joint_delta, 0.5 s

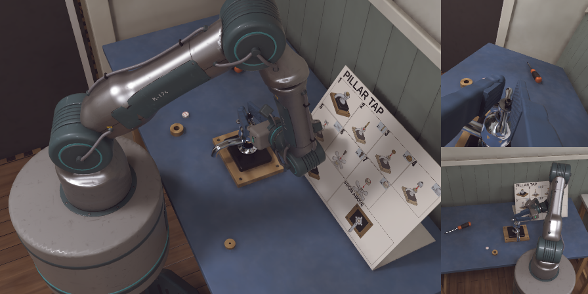R joints 17 49 116 64 80 13, 453 99 1007, -9 96 -28, 100 10 0, 15. Torso joints 270. Base. Camera 31 -766 2000, 23 60 -77, 93 -37 -1

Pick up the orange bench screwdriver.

R491472507505507521500 B500500500
